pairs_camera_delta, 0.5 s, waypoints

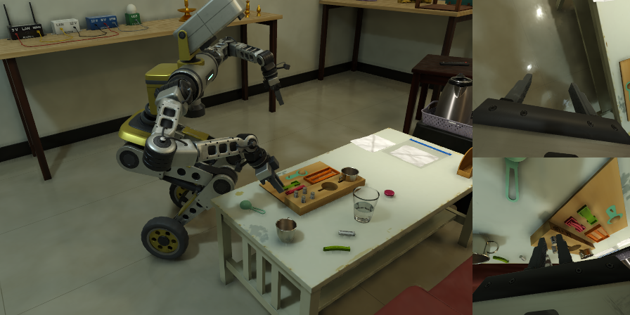R 149 99 1293, 57 69 45, 4 -56 83, 21. L 207 -272 1789, 37 85 38, 4 39 -92, 74. Base. Camera 780, -3 -88 -47

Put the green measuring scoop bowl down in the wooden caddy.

R: position x=-101 y=+24 z=+13 rotation rx=+5.6 ry=+8.7 rz=+37.2 grip=+41 | L: position x=+0 y=+0 z=+1 rotation rx=+0.0 ry=+0.1 rz=-0.1 | base forward=+0 left=+0 turn_left=+0.0
